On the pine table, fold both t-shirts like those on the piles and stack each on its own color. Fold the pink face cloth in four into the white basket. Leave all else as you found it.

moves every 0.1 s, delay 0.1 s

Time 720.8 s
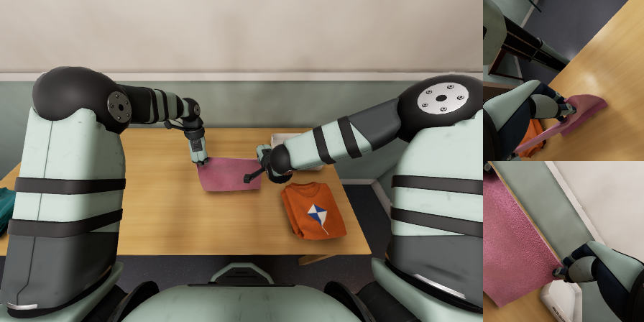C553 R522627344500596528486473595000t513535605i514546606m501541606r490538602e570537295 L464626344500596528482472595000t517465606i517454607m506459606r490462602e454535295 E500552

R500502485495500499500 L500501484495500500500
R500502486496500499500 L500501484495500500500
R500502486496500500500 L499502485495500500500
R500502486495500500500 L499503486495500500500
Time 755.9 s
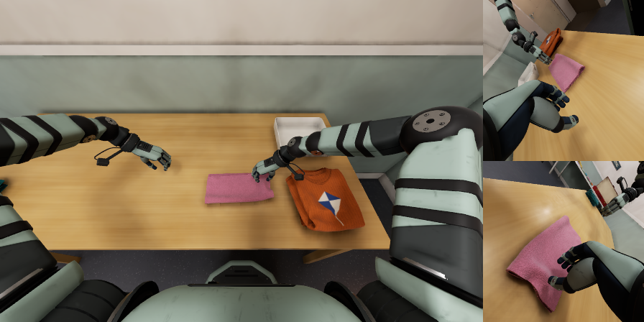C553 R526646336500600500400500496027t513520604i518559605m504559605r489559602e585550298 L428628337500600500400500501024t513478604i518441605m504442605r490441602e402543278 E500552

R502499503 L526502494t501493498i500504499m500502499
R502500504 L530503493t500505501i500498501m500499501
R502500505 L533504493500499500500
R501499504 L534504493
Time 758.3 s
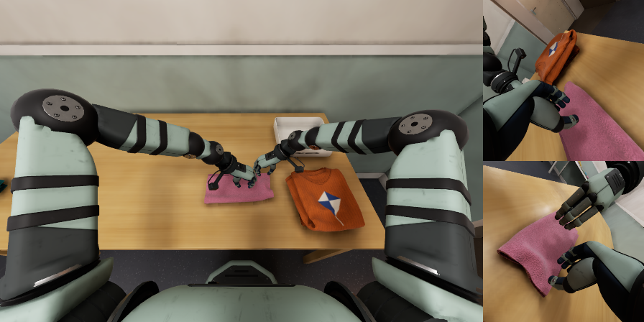C553 R528647344500600500400500496026t513520604i518559605m504559605r489559602e582554300 L509639325500600500400500496026t513480604i518441606m504442605r490441602e437545300 E500552

R500501500 L531506496
R500502499 L530508496
R500502499 L528509496
R500503499 L525513496
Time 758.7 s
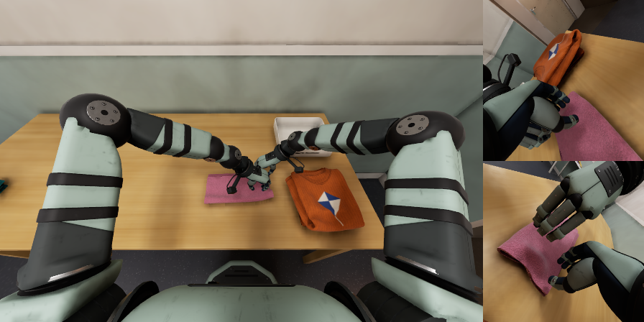C553 R528648344500600500400500496026t513520604i518559605m504559605r489559602e582554300 L522643324500600500400500496026t513480604i518441606m504442605r490441602e448549303 E500552

R499504499 L521515497
R499503499 L515514498
R499502499 L509510499
hold
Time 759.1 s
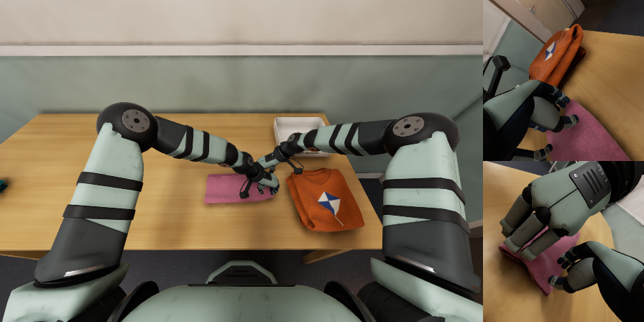C553 R528650344500600500400500496026t513520604i518559605m504559605r489559602e582555301 L529648323500600500400500496026t513480604i518441606m504442605r490441602e454554305 E500552

L500501499
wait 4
R499499499 L498499499
R498498499 L498499500
L498499500
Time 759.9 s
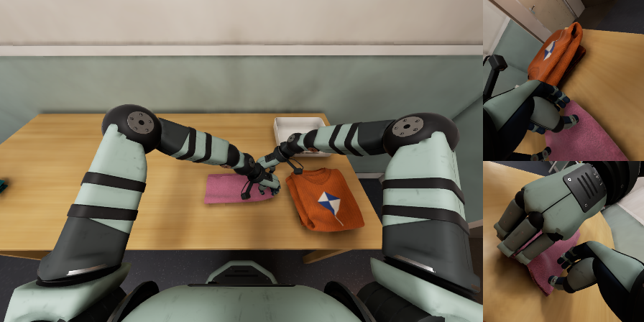C553 R528650344500600500400500496026t513520604i518559605m504559605r489559602e582555301 L529649323500600500400500496026t513480604i518441606m504442605r490441602e454554305 E500552

hold
hold
hold
R499503499 L499503499
R499508499 L499508499
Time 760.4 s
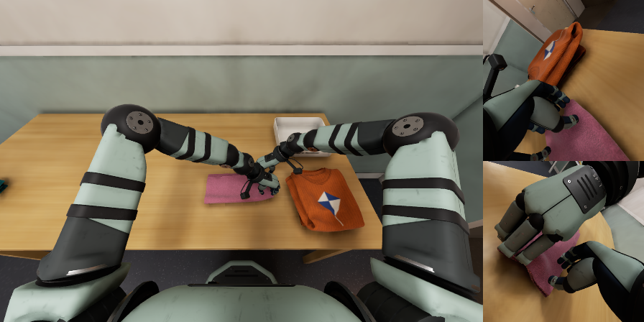C553 R528650344500600500400500496026t513520604i518559605m504559605r489559602e581556301 L528649324500600500400500496026t513480604i518441606m504442605r490441602e454555305 E500552

R499511499 L499511499
R500512499 L499511499
R500512499 L499512499500501500500
R499512498500500499500 L499512499
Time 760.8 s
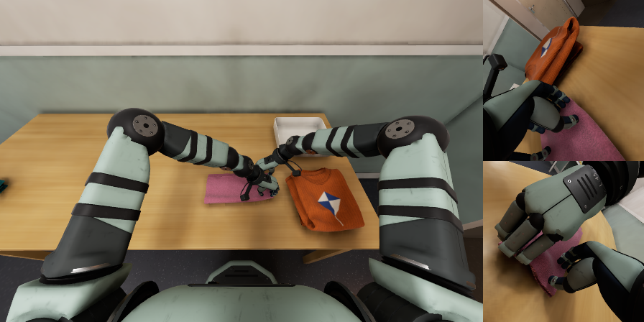C553 R528655344500600500400500496026t513520604i518559605m504559605r489559602e581559302 L529654324500600500400500496026t513480604i518441606m504442605r490441602e455558306 E500552

R499510499 L498510499
R500508499
R500506499r500501500 L498503499m500499500
R501505499t499501500m500502501
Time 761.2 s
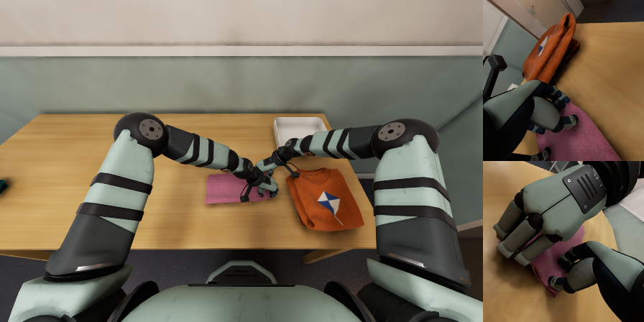C553 R527657345500600501400500496026t513519604i518558605m503557605r489558602e580560304 L529655325500600501400500497025t512480604i518441605m504442605r490441602e456560308 E500552

hold
R501504498i500502500 L498504499m500498501
Rt499502500 L498503499t500501501
R500503499499500500500m500502501
Lm499498501
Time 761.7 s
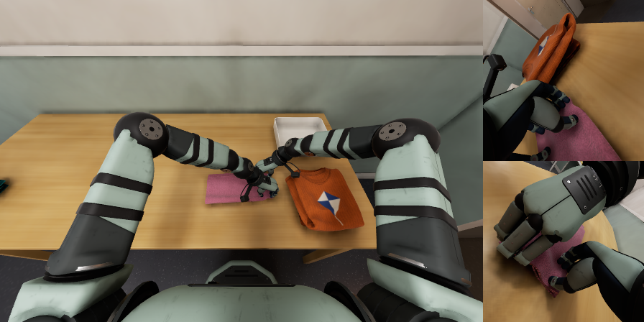C553 R528656344500600500400500496026t513520604i518558605m503558605r489559602e580560304 L529655324500600500400500497025t512479604i518441605m504442605r490441602e456559307 E500552

Rm500502501
Ri500502501
Rt499501500
Rr500499500 Lt501500501i500501500
Rt500504500i500498500m500497500r500496500 Lt500496500i500505500m500503501r500503500
Rt500505500i500495500m500496500r500495500 Lt500494500i500506500m500505500r500505500
Rt500505500i500495500m500495500r500495500 Lt500493499i500506500
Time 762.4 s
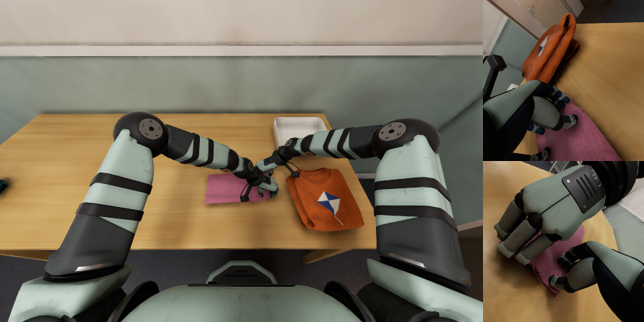C553 R527656345500600500400500496022t513522605i518557605m503556605r489556602e580560304 L529655324500600500400500497021t512478605i517444606m503444605r490444602e456559307 E500552

Rt500505500i500495500m500496500r500495500 L498503499t500493500i500506500m500505500r500505500
Rt500505500i500494500m500496501r500495500 Lt500493499i500506499m500505500r500505500
Rt500506500i500494500m500495501r500494500 Li500507499m500505500r500505500
Rt500507500i500493500m500495500r500494500 Lt501497499i500507499m500505500r500505500
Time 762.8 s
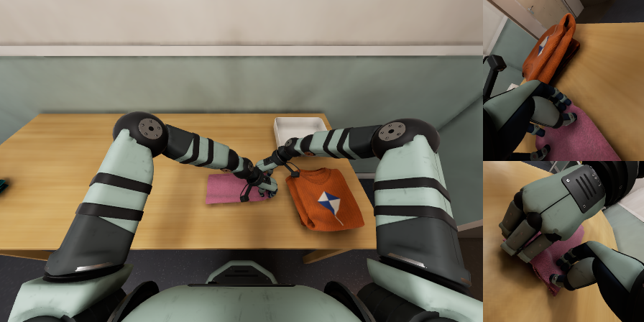C553 R527656345500600500400500496016t513525605i518553606m503553606r489551602e580560304 L528655324500600500400500497013t512474605i518450606m503449605r490449602e456559307 E500552

Rt500507499i500493499m500494499r500494500 Li500505500m500505500r500505500
Rt500508499i500492499m500493499r500494500 Li500505500m500506500r500505500
Rt500503499i500492499r500494500 Li500506500m500506500r500505500
Ri500492499m500494500r500494499 Li500506499m501506500r500505500
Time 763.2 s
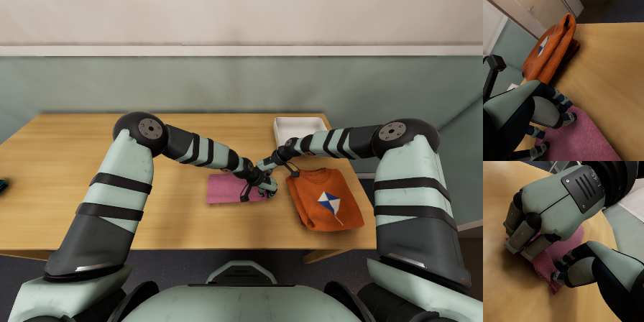C553 R527656345500600500400500496005t512529605i518547607m503547606r489543603e580560304 L529655324500600501400500497009t512475605i518455606m503453606r490455602e456559307 E500552

Ri500492498m500494500r500495499 L498503499i500507498m501501499r500505500
Ri500497499m500494499 Lt501492498i500504498m501503498r500505500
R502504498t500503499i499497499m500495499 Lt502484495i499507497m500505497
Rt501512497i499493498m500496498 Lt503477492i498511495m500508497
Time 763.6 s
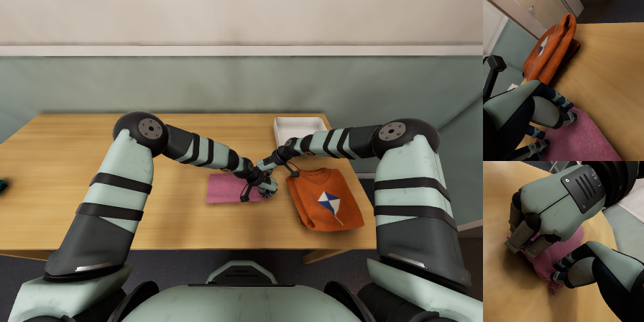C553 R527656344499600500400499496003t513527605i518543606m503543606r489539602e580560303 L529655324500600501400500497005t512474605i518458605m504455605r489460603e456559307 E500552

Rt502520493i498488495m501495496 L498503499t503477492i498512495
Rt503525490i498486494m501493496
L498504500t504480492i501513494m501506497
Lt504479492i502514494m501507497
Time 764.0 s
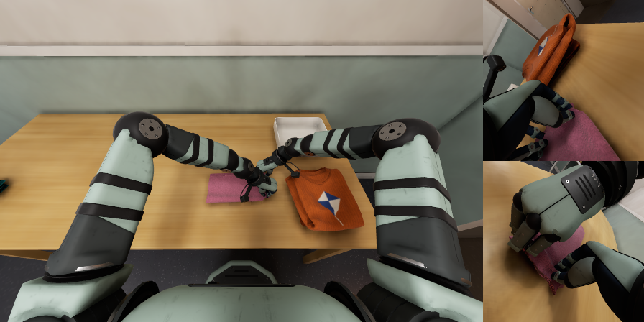C553 R527656345500600500400500496001t513529605i518543606m504542605r489539602e580560304 L529655324500600500400500497000t510470604i514457605m503457605r489461603e456559307 E500552

Rt502524490 L498503500
hold
hold
Lt504479491
hold
hold
hold
hold
R501504498
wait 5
R501503498 L498502499
R501501498 L497500499
R501498498 L496497499
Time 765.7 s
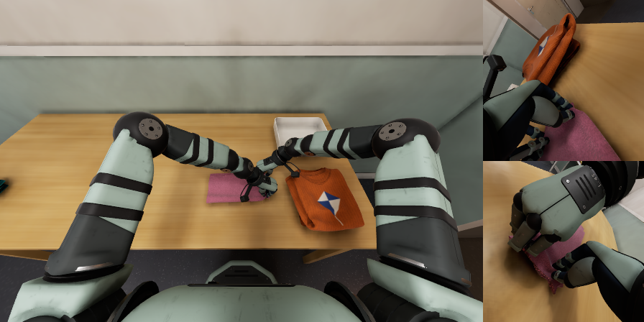C553 R527656344500600500400500496000t513530604i521541605m504542605r489539602e580560303 L529655324500600500400500497000t511470604i516458605m503457605r489461603e456559307 E500552

R500495498 L495493499
R499492498 L495490498m501508496
R498490498500500499500 L495489498
R497489498 L495489497
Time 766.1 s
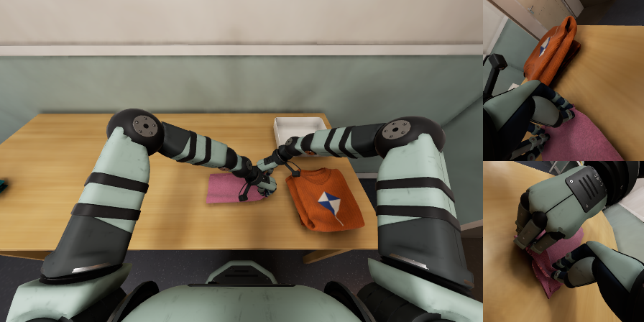C553 R527654343500600500400500496000t513530604i521542605m504542606r489538602e580557302 L527652323500600500400500497000t511470604i516458605m504457606r489461603e454556306 E500552

R496489498 L495489497
R495490499 L494490498
R495491499 L493490498
R493491499 L493491497
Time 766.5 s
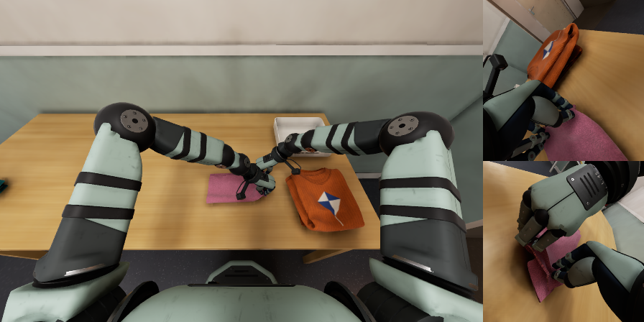C553 R526650343501600500400501496000t513530604i521542605m504542606r489538602e580555301 L525648323500600500400500497000t511470604i516458605m504457606r489461603e451552305 E500552

R492490499 L493491497
R492491499 L493492496
R493492499 L492492497
R494494499i495486494 L494494497
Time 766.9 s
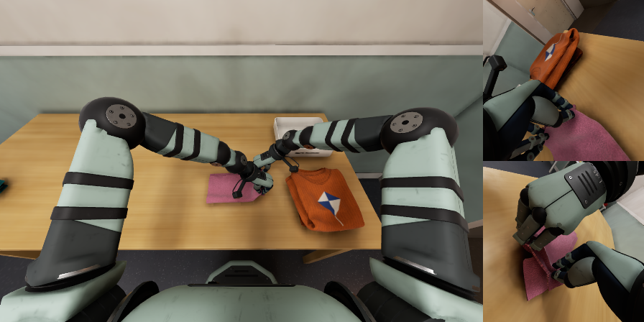C553 R523646343501600500400501496000t513530604i521542605m504542606r489538602e579552301 L522644322500600500400500497000t511470604i516458605m504457606r489460603e448549303 E500552

R495496500 L496496497
Rm500493496
R499499500 L499499498
hold
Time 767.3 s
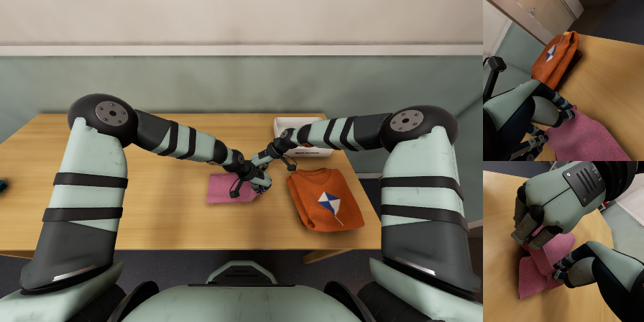C553 R521645343501600499400501496000t511530604i519542606m502542605r489538602e578552301 L521643322500600500400500497000t511470604i516458605m504457606r489459603e448548303 E500552

hold
R502500500 L500501498
R503502500 L502502499
R505504500 L505504499
